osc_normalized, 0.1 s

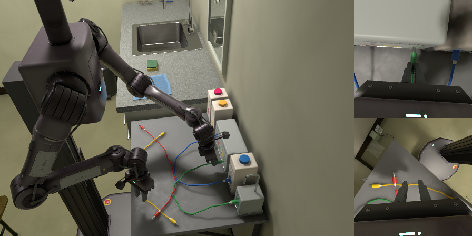R 222 -221 87, -7 -7 -99, -71 70 0, 26. L 552 -76 61, 26 0 -97, -2 -100 -1, 7. Base. Camera 337 -855 1057, 6 74 -67, 99 -12 -5

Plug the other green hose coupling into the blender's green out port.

[0.000, 0.000, 0.000, 0.000, 0.000, 0.000, 0.52, 0.026, 0.000, 0.006, 0.006, -0.013, 0.000, 1.00, 0.000, 0.000, 0.000]
